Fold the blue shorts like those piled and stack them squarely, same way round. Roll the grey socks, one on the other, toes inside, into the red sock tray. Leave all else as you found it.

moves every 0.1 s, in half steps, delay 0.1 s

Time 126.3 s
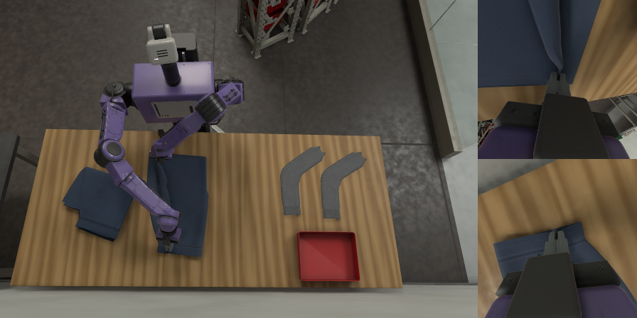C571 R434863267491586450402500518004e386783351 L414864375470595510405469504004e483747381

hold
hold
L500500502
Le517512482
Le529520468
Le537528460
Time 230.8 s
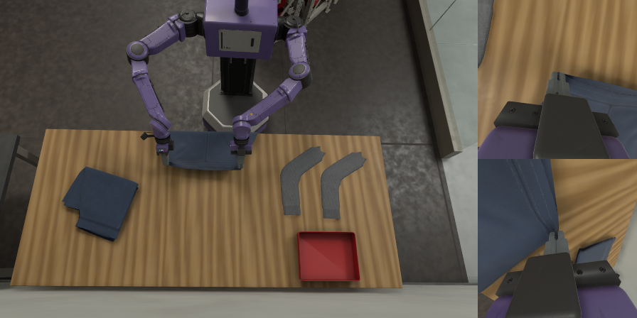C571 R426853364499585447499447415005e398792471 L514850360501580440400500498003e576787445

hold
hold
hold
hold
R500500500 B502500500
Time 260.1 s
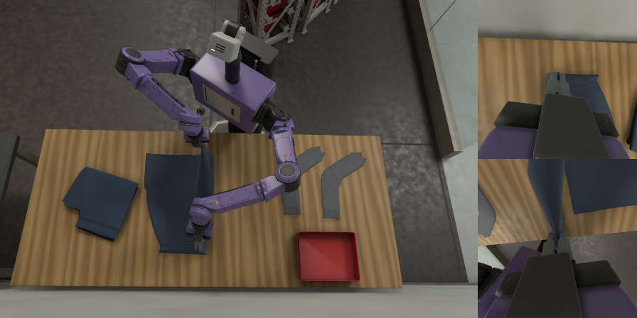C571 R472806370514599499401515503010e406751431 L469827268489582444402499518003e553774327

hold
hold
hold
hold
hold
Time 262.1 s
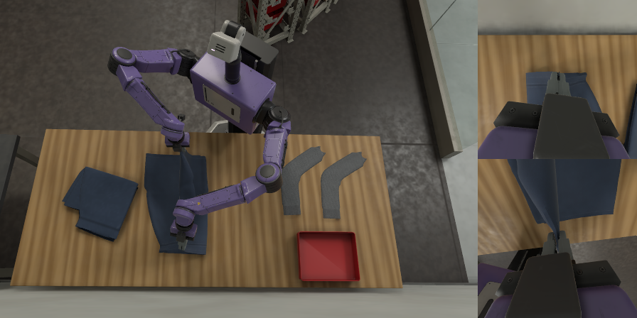C571 R445826372501600500400501499010e393761438 L451838268487582444403500523003e535780327

R431560505500498508500e471536516 L456536501500504502500
R431562505500498506500 L458536502
R433562504 L458536502
R433564504499498504500 L460536502498502500500e457532508
R437564505 L460538502498504500500
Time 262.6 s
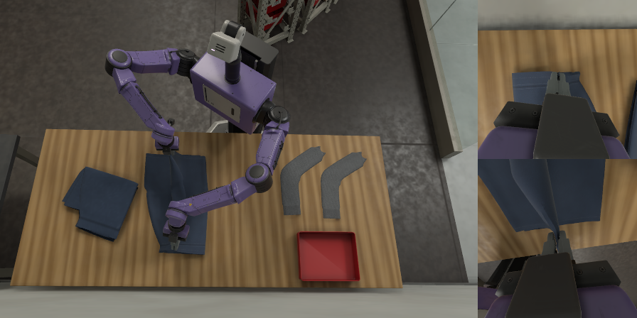C571 R431838373496600500400496497010e387769442 L442845268486582445403500524003e526785329

R439562505499498504500 L463540501
R441560504 L465538500
R443560504e482538516 L467538502
R446558503500500502500e482540516 L468536502500502500500
R448556503e484538515 L470536503
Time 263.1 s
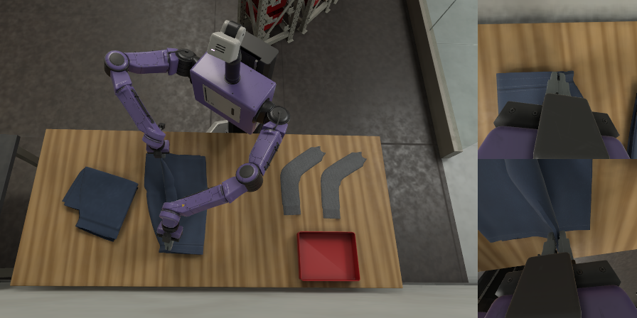C571 R419851373495600500400495496010e382777445 L435853268485582444403500526003e518791332

R452552502499500504500e486534513 L473534501500502500500
R456548503 L475532502
R462544503 L477528502500502502500
R468536502 L481524501
R479526503 L487516501
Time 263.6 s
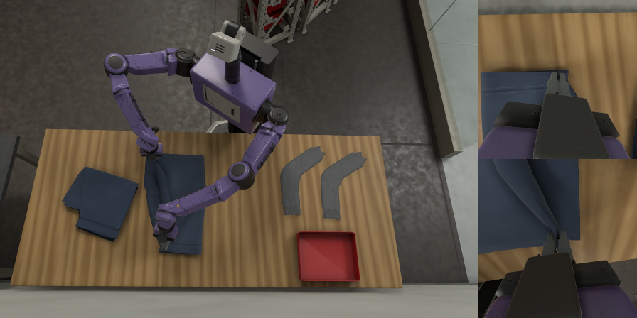C571 R409861374493600500400493496010e380783448 L429860269485582445404500527003e511796335

L494508500500502500500
hold
hold
hold
hold
R498500500500500498510 L500502502500502500510
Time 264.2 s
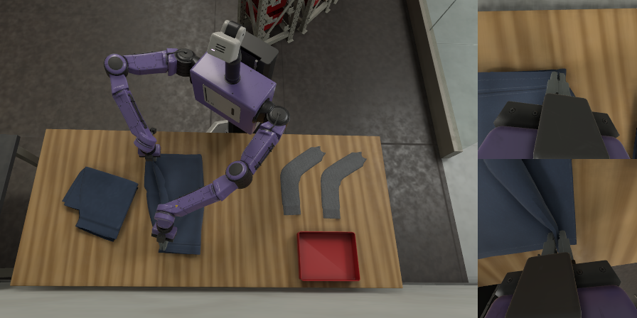C571 R407864374493600499400493496010e380783448 L428861269484582445404500527003e510797335

R498500500500500498507 L498504501500504500500
R496500501501500496500 L495504503500506500500
R496500501501500496505 L495504505500508500506
R494502500500500494500 L492504506500508500500
R493502502500500494506 L492504506500510500507
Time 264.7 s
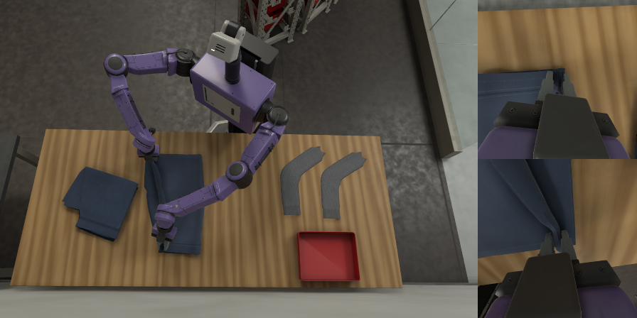C571 R407864374495600500400495496023e380784449 L427862270482582446405500531019e511798335

R489502501500500494500 L488504505500510500500
R487500501500500494500 L486504507500512500500
R485500500 L484504508500512500500
R481502501501500496500 L482502508498512500500
R477502502 L477502509498512501500
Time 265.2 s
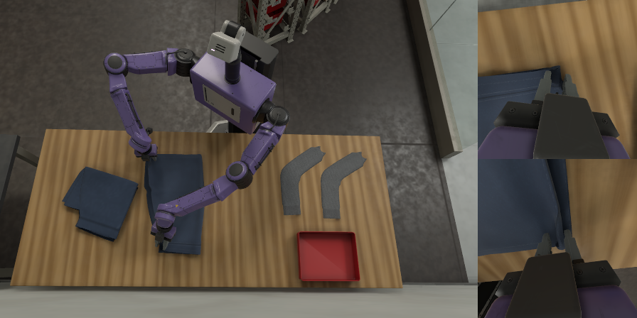C571 R404864374499600499400499496029e379785451 L425863271478582447407500538026e510798335

R473502501 L473502508498512501500
R469502501 L471502507500512502500
R467502500 L467500508500512502500
R465500501 L467498508498512501500
R465500501e497508512 L467498510498512501500
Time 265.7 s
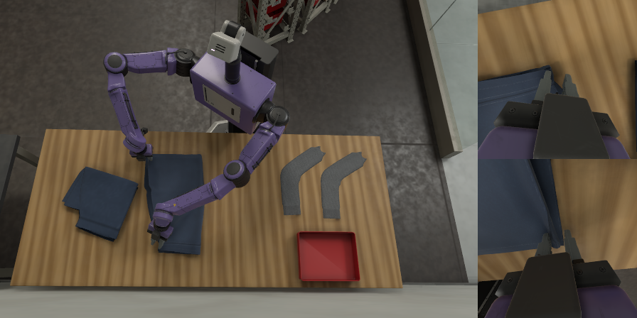C571 R398865375500600500400500496029e378786453 L419863272473581448411500546026e507800338

R465496501e497508514 L466496512498512501500
R465494501e497506514 L467494510498512501500
R469490501e498502510 L468490511498512501500
R475486500500498500500 L476486513500512500503
R484480498500492500500 L489482518505514495500
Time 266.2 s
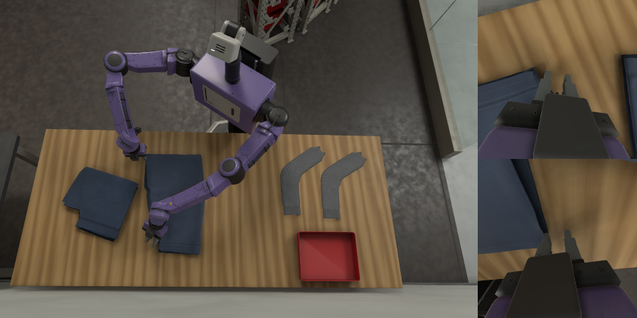C571 R391864375500600500400500496029e378787455 L412862275468580449415500553026e502802342

R493472494500484502503 L505474522510514492500
R498460491500478502500 L518464527515512489500
R501450486500476500500 L529452534517512488500
R502442484500478500500 L536444538517510488500e548462466
R502438482500480500500e505484489 L542436539516510487504
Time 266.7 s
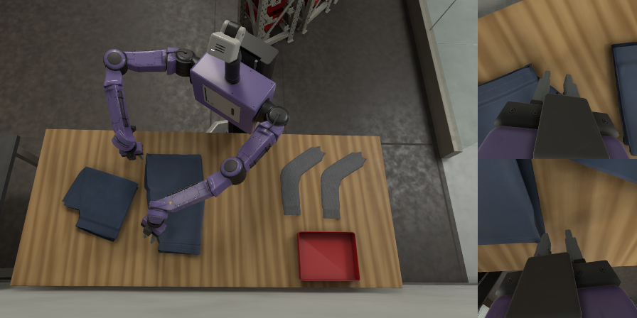C571 R390857373500600500401500484032e378784455 L414856280469586459420500560029e508796337

R505436481500482500500 L548434541516510487500
R505436479500482500503 L550432539513510489500
R505438481500484500500 L550436537513508491500
R504444483500486500500 L547442534511506490500
R505462489 L533462523508504494500
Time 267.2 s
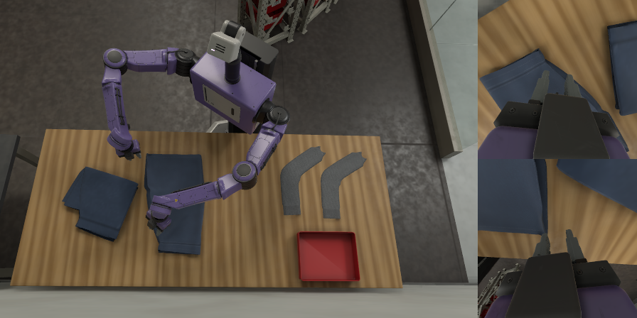C571 R391844369500600500404500472035e380780452 L424843288473591469424500566033e519787331

R502480492 L517478513505502495500
L507494504
hold
R500500500
hold
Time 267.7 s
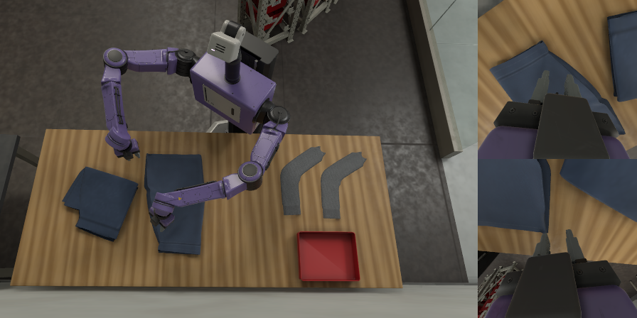C571 R391840368500600500405500469035e380778451 L427839290475593472425500566033e521786331

hold
hold
R514496495500502500500 L523496508502504499500
R530492489498508500500 L546494515503506497503
R546486481496512501500 L570490524503510495500
R557482477494516500503e509488480 L586488528506512493504e584486476
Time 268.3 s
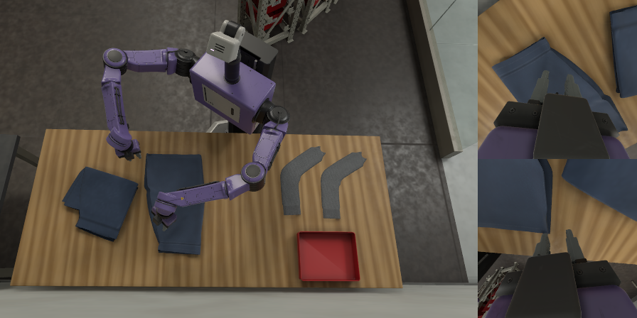C571 R394839367500600499404500472035e381777450 L432839292476593474427501569036e527784329

R562480474494518500500e512486476 L598484535506514491500e596486479
R567478471494518500500e516482471 L606484537509514490500e601488482
R572476468494520500500e518476467 L615484541509516488500e608486490
R579474466492522500500 L623484543509516488504e608486496
R583474465492522498500 L631482545510518486500e617494502
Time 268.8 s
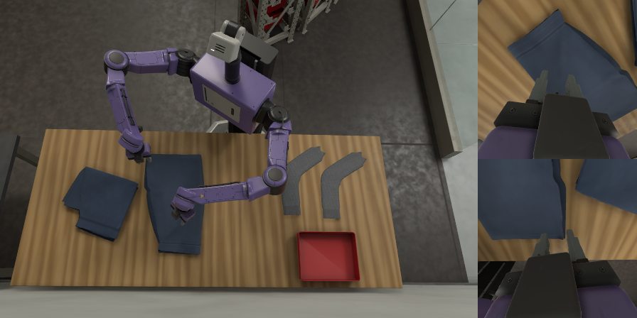C571 R408835361499600494401498485038e384773444 L454835299479596480435502576042e548781325

R585474465492524498503 L635482546510518486500
R585474464492524498500 L637480546510518486500
R587474464492524500500 L638482549510520486504
R588472462490524500500e540468456 L640480549510520486500
R587472464490524500503e542470457 L638482549510520484500
